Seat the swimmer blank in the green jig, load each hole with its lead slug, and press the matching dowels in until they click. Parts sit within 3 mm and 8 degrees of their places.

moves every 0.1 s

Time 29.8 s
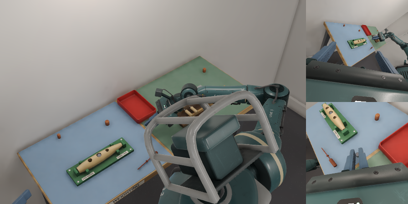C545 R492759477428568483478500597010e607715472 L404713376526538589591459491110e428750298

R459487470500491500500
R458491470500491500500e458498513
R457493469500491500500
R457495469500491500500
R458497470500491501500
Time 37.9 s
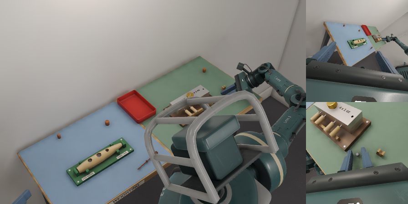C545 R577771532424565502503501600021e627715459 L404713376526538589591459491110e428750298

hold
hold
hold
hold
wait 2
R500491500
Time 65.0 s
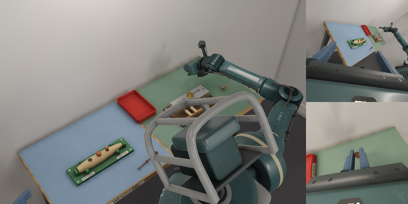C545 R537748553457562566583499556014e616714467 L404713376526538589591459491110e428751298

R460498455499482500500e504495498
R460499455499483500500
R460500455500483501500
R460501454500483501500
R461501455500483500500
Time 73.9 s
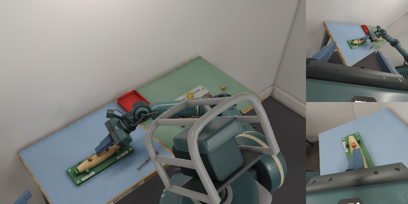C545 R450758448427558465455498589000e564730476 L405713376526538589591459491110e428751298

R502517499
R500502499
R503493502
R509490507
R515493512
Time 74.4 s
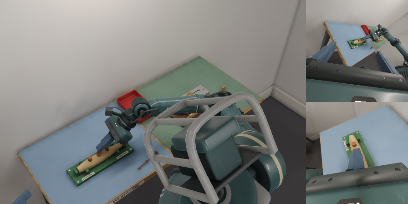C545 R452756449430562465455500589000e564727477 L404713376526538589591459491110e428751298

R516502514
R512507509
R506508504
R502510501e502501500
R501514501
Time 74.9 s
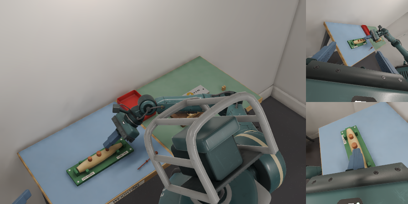C545 R457758453430562465455500589000e570728477 L404713376526538589591459491110e428751298

R502519501
R503525501
R503528500
hold
hold
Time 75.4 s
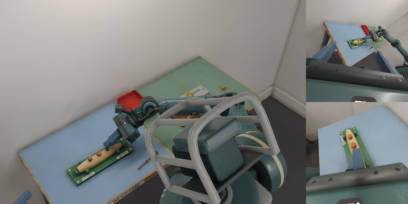C545 R457758454427558465455498589000e571729477 L405713376526538589591459491110e428751298

R502517498
R503505498500500493540
R507487501500500495540
R513468506501500497540
R521458511501500499540
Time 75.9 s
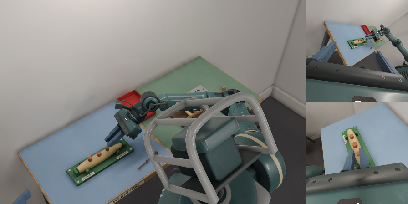C545 R460752455430562465455500589018e573725478 L404713376526538589591459491110e427751298

R526464513500499499540
R523474512500499500540
R516481509500500500534
R509491504
hold
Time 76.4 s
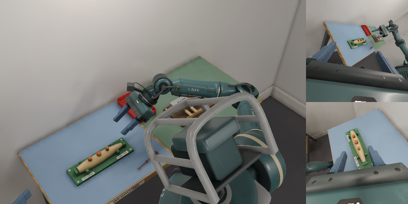C545 R470739460430562465455500589063e582719478 L404713376526538589591459491110e427751298

hold
hold
hold
hold
hold
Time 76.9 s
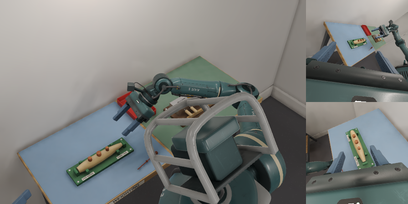C545 R470739460430562465455500589070e582719478 L404713376526538589591459491110e428751298

hold
hold
hold
hold
hold
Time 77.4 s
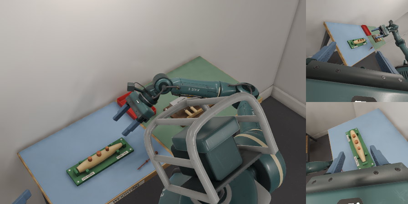C545 R470739460430562465455500589070e582720478 L404713376526538589591459491110e428751298

done
